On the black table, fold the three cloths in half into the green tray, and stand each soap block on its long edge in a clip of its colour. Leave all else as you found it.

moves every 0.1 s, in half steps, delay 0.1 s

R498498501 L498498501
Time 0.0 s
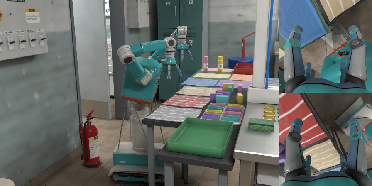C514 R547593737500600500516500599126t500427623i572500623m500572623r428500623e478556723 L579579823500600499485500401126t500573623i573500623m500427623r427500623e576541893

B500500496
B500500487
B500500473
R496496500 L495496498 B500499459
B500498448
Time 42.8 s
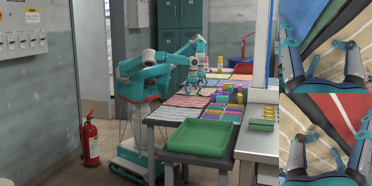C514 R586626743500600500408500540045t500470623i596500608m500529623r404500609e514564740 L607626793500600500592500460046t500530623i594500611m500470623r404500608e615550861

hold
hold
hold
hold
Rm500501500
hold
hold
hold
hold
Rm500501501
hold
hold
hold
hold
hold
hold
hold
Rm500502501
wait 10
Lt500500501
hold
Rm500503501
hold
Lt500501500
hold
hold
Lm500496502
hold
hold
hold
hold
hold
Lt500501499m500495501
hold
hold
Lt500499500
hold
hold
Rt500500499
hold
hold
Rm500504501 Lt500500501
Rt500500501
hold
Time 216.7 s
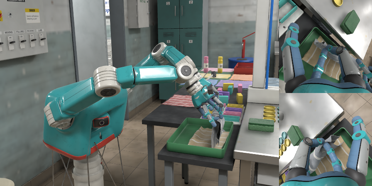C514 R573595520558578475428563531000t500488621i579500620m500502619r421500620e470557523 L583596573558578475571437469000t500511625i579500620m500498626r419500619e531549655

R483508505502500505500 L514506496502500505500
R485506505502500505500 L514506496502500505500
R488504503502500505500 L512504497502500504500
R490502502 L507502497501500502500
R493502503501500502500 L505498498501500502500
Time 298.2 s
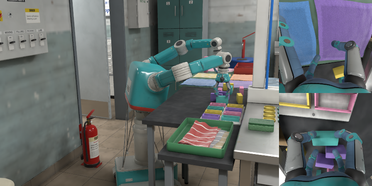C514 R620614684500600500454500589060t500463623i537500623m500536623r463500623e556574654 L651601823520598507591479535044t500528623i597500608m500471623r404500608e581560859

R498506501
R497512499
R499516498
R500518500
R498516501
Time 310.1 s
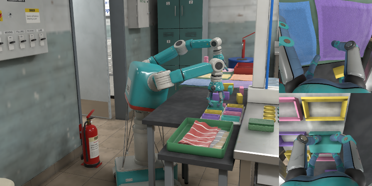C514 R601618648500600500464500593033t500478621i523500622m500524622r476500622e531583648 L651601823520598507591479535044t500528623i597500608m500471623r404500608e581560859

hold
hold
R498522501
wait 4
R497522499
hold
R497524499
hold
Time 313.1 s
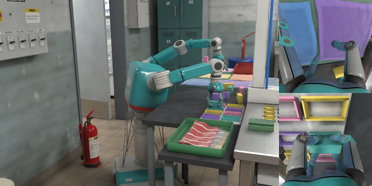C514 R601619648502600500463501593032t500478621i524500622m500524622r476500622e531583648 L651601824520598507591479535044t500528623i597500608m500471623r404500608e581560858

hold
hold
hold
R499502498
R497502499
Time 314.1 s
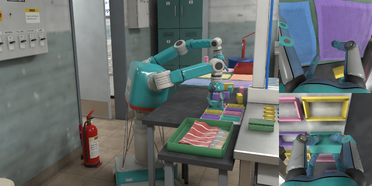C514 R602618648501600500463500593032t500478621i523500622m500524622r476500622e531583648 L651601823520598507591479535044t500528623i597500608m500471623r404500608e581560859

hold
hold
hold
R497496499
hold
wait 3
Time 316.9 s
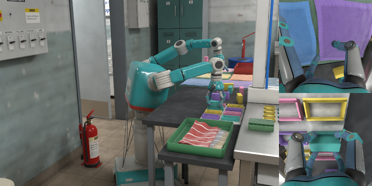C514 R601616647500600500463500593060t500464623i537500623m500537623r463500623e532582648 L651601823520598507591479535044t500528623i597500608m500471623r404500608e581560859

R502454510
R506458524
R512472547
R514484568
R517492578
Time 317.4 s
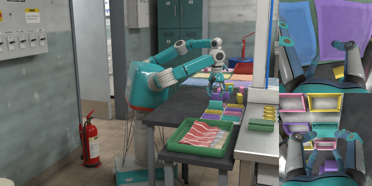C514 R603606653500600500463500593060t500464623i537500623m500537623r463500623e536580649 L651601823520598507591479535044t500528623i597500608m500471623r404500608e581560859

R520498581
R521500583
R519500583
R519498583
R520498581
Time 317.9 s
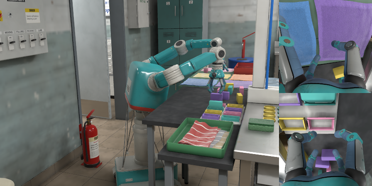C514 R609606675500600499463501593060t500464623i537500623m500537623r463500623e545576651 L651601823520598507591479535044t500528623i597500608m500471623r404500608e581560859

R518500577
R517498569
R512498558
R509498546e526484515
R507498530503500501500
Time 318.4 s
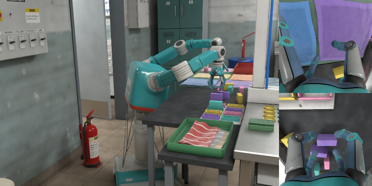C514 R614606695500600499463501593060t500464623i537500623m500537623r463500623e558573655 L651602823520598507591479535044t500528623i597500608m500471623r404500608e581560859

R504496518
R501498506
hold
hold
hold
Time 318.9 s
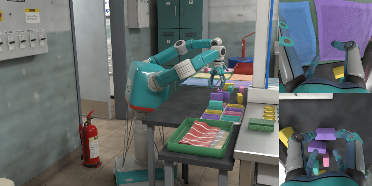C514 R616606699500600500463499593060t500464623i537500623m500537623r463500623e560571657 L651601823520598507591479535044t500528623i597500608m500471623r404500608e581560859

R498510501
R499522503
R499532503
R498536501
R498534501
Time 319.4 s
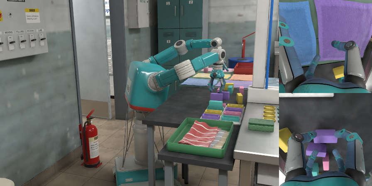C514 R616612700500600500463499593060t500464623i537500623m500537623r463500623e560571656 L651602823520598507591479535044t500528623i597500608m500471623r404500608e581560859

R498528501
R498522501
R497520499
R497514499
R498506501
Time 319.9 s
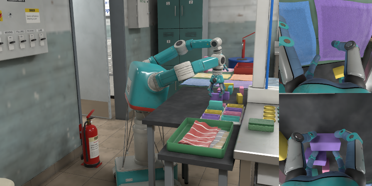C514 R616619700500600500463500593060t500464623i537500623m500537623r463500623e559573655 L651601823520598507591479535044t500528623i597500608m500471623r404500608e581560859

R498502501
hold
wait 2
Rt500505500i496500500m500495500r505500500
hold
Rt500505500i496500500m500495500
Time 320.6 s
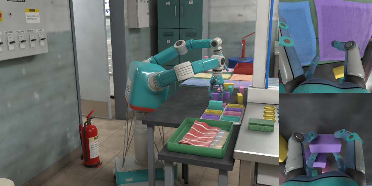C514 R616620700500600500463500593056t500466623i536500623m500535623r465500623e559573655 L651601823520598507591479535044t500528623i597500608m500471623r404500608e581560859

Rt500505500i496500500m500495500r504500500
Rt500505500i496500500m500495500r504500500
Rt500505500i496500500m500495500r504500500
Rt500505500i496500500m500495500r504500500
Rt500505500i496500500m500495500r504500500
Rt500501500i496500500m500495500r504500500
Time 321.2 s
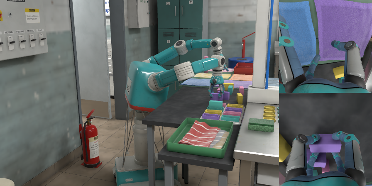C514 R616620700500600500463500593040t500474623i529500623m500527623r472500623e559573655 L651601823520598507591479535044t500528623i597500608m500471623r404500608e581560859

Rt500499500i496500501m500501500r504500501
Ri496500500r499500500
Rt500503499i499500500m500497499r501500499
Rt500516494i482500492m500478491r519500492
Rt500527486i466500479m500463478r536500479
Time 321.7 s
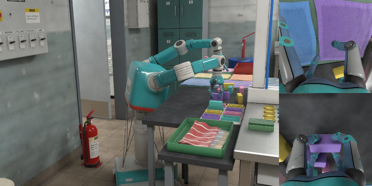C514 R616620700500600500463500593039t500475623i526500623m500527623r473500623e559573655 L651601823520598507591479535044t500528623i597500608m500471623r404500608e581560859

Rt500533478i458500467m500456466r543500467
Rt500531479i460500469r541500469
hold
Rm500458467
Rr541500468
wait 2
R500486500
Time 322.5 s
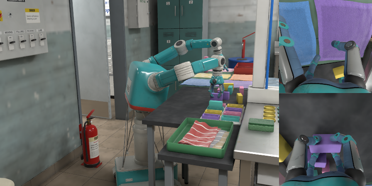C514 R616620700500600500463500593032t500478622i523500622m500524623r476500622e559573655 L651601823520598507591479535044t500528623i597500608m500471623r404500608e581560859

R499476498
R497462499
R498450501
R500442500
R498444495
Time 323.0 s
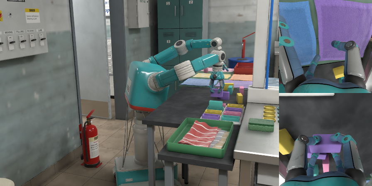C514 R616612700500600500463499593032t500478622i523500622m500524623r476500622e560572656 L651601823520598507591479535044t500528623i597500608m500471623r404500608e581560859

R492454477
R485468461 L497496499
R477478438
R472486421
R471492414
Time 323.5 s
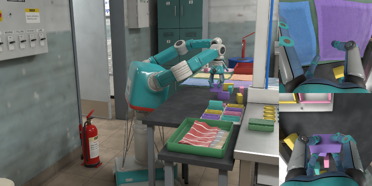C514 R612603690500600501463499593032t500478622i523500622m500524623r476500622e556572654 L651601823520598507591479535044t500528623i597500608m500471623r404500608e581560859

R471494414497500499500
R471496414
R470496413e455524487
R470496413e460524489
R471496414
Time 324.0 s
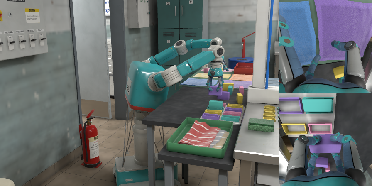C514 R604602666500600500463500593032t500478622i523500622m500524623r476500622e542578650 L651602823520598507591479535044t500528623i597500608m500471623r404500608e581560859

R471496414
R470498413e461496500
R470498413e462484503
R471496414e470478507
R471496414e475478509
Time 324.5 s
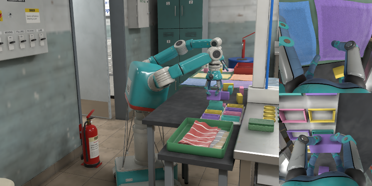C514 R596602642500600500463500593032t500478622i523500622m500524623r476500622e532579649 L651601823520598507591479535044t500528623i597500608m500471623r404500608e581560859

R471498414e482474510
R469498413500500500500e489472509
R470500417e498474510
R477504432e502484505
R483506451
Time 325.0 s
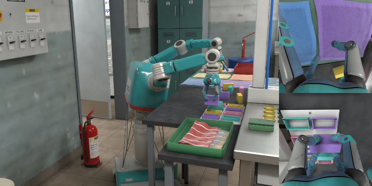C514 R589603620499600501464499593032t500478622i523500622m500524623r476500622e528572651 L651601823520598507591479535044t500528623i597500608m500471623r404500608e581560859

R490518472
R494530487
R498530496
R498524501
R498516501t500529480i460501469m501458466r541501468
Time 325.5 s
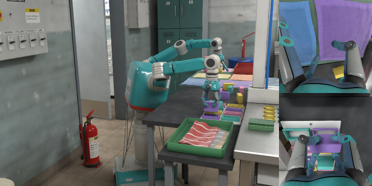C514 R587610614500600500463500593032t500478622i523500622m500524623r476500622e528572652 L651601823520598507591479535044t500528623i597500608m500471623r404500608e581560859

R498510501
hold
hold
hold
R498498501
R498502501
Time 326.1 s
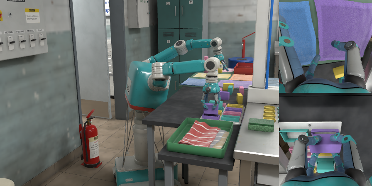C514 R587612614500600500463500593032t500478622i523500622m500524623r476500622e527572652 L651601823520598507591479535044t500528623i597500608m500471623r404500608e581560859

R501504502
R501506502
R501508502
R498508501
R497508499
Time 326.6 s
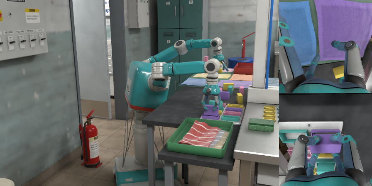C514 R587614615500600500463500593032t500478622i523500622m500524623r476500622e526572652 L651601823520598507591479535044t500528623i597500608m500471623r404500608e581560859

R497508499
R498508501t500529481i460501469m501458465r541501468
R500510500i460501470m501458466r541501469
R500512500i460501470m501458466r541501469
R500514500i460501470m501458466r541501469
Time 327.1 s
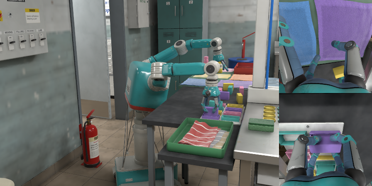C514 R587617615500600500463500593032t500478622i523500622m500524623r476500622e526572652 L651601823520598507591479535044t500528623i597500608m500471623r404500608e581560859

R498512501i460501470m501458466r541501469
R498512501i460501469m501458465r541501468
R498514501i461501470m501458465r541501468
Ri461501470m501458466r541501468
Rt500530480i460500470m500458468r541500469
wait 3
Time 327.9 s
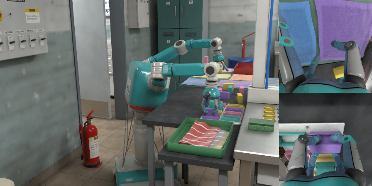C514 R587618614500600500463500593032t500478622i523500622m500524622r476500622e526572652 L651601823520598507591479535044t500528623i597500608m500471623r404500608e581560859

R498510501
R498508501
R498504501
R498500501
R498498501
R498496501
R498494501
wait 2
Rt500517492i477500488m500475487r524500488
Rt500501500i499500500m500499500r501500500
Rt500499500i501500500m500501500r499500500
Rt500498500i503500500m500503500r498500500
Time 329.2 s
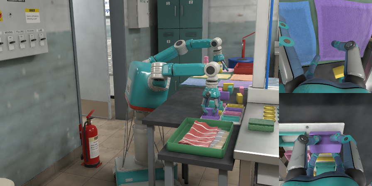C514 R587618615500600500463500593034t500477622i524500622m500524623r475500623e526572652 L651601823520598507591479535044t500528623i597500608m500471623r404500608e581560859

Rt500497499i503500499m500503499r497500499
Rt500492500i508500500m500508500r492500500
Rt500488500i512500501m500511500r488500500
R500498500i510500501m500509500r491500500
Rt500495500i505500500m500505500r496500500
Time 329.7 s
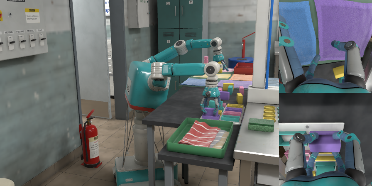C514 R587617615500600500463500593054t500466623i534500623m500534623r465500623e526572652 L651601823520598507591479535044t500528623i597500608m500471623r404500608e581560859

Ri502500500
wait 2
R497490499
R497478499e502506499
R500464500
R501454502
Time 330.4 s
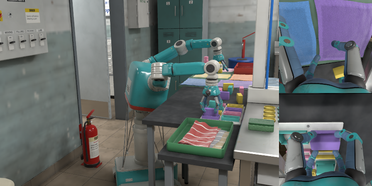C514 R587615615500600500463500593060t500463623i537500623m500537623r463500623e526572652 L651602823520598507591479535044t500528623i597500608m500471623r404500608e581560859

R505456515
R512466532
R519478548500502500500
R524488559500504500500
R529492570500504500500
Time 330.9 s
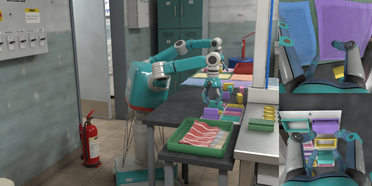C514 R591606623500600500464500593060t500463623i537500623m500537623r463500623e527571652 L651601823520598507591479535044t500528623i597500608m500471623r404500608e581560859

R532494578502504499500
R533496581502504499500e515506495
R533498581500504500500
R533498581500504500500
R533498581500504500500
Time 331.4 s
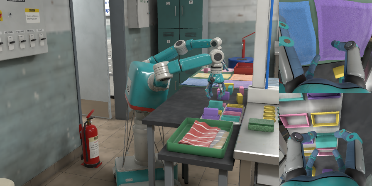C514 R600606644500600500468500595060t500463623i537500623m500537623r463500623e530572651 L651601823520598507591479535044t500528623i597500608m500471623r404500608e581560859

R533498581502504499500
R533498581502504499500
R533498581502504499500
R533498581500504500500
R531498580500504500500
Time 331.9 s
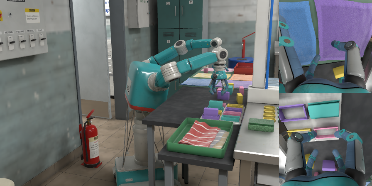C514 R610606666500600500471500596060t500463623i537500623m500537623r463500623e541573651 L651601823520598507591479535044t500528623i597500608m500471623r404500608e581560859

R533498580500504500500
R533498580502504499500
R533498581502504499500
R533498581500504500500
R533498580500504500500e571506528
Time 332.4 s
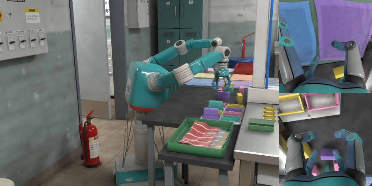C514 R620606688500600500475500597060t500463623i537500623m500537623r463500623e558576654 L651601823520598507591479535044t500528623i597500608m500471623r404500608e581560859

R531498576500504500500
R528496569502504499500
R522498556
R517498545500502500500
R512498532
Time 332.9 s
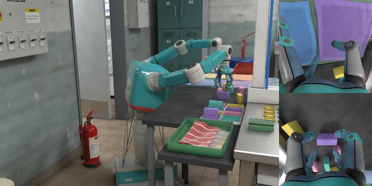C514 R628606706499600500478500598060t500463623i537500623m500537623r463500623e575578662 L651601823520598507591479535044t500528623i597500608m500471623r404500608e581560859

R508498518
R503496507
hold
hold
hold
R497510499502502499500t500501500i497500500m500497500r503500500
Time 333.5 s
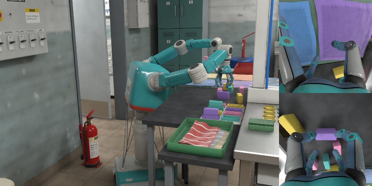C514 R630606710499600500479500598060t500463623i537500623m500537623r463500623e580578665 L651601823520598507591479535044t500528623i597500608m500471623r404500608e581560859

R500522500t500507499i489500498m500489498r511500498
R502532499t500502500i496500500m500496500r503500500
R501536502t500512498i484500496m500484496r516500496
R498534501t500499501i503500501m500503501r497500501
R498528501m500505501
